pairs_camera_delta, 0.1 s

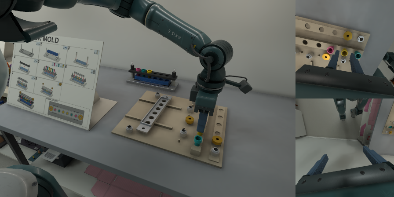R 61 6 -135, 0 84 54, 8 -54 84, 110. L 162 74 535, 0 84 54, -40 49 -77, 34. Base. Camera 425, 0 -84 -54

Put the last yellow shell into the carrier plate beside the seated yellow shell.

R: position x=+0 y=+0 z=+0 | L: position x=+1 y=+10 z=+7 | base forward=+0 left=+0 turn_left=+0.0
